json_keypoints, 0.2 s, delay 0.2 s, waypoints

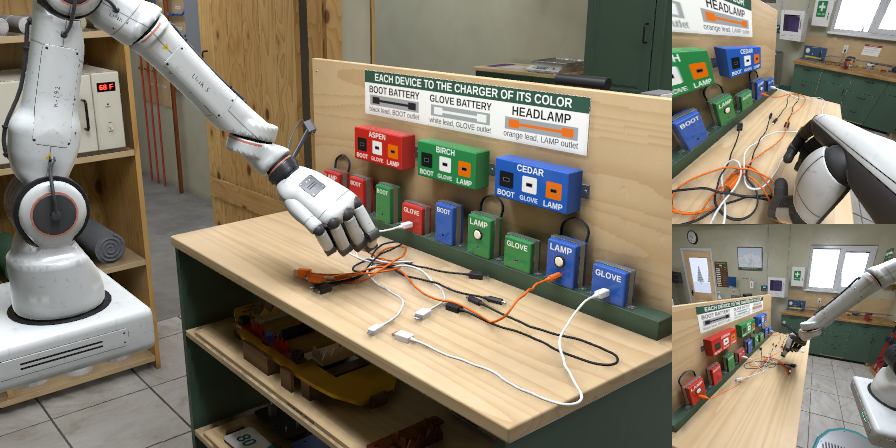R 584 -154 74, 46 3 -89, 7 -100 1, 15, tips 24 40 155, 25 93 157, 9 61 105, -14 57 93, -30 55 85. Base. Camera -276 -1300 570, 55 78 -30, 81 -58 -2
{"arm": {"points": [528.4, -157.9, 180.9, 582.4, -136.9, 74.3, 584.9, -172.0, 74.5], "thumb": [24.1, 40.4, 154.8], "index": [24.7, 92.5, 156.9], "middle": [8.9, 61.4, 105.4], "ring": [-14.1, 57.0, 93.5], "little": [-30.1, 55.4, 84.7]}, "base": [0.0, 0.0, 0.000]}

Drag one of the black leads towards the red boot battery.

{"arm": {"points": [527.7, -120.8, 182.4, 581.8, -104.1, 75.2, 582.1, -139.3, 75.6], "thumb": [24.3, 39.8, 155.5], "index": [24.7, 92.2, 156.9], "middle": [8.9, 61.5, 105.7], "ring": [-14.3, 57.3, 93.5], "little": [-30.4, 55.9, 84.7]}}
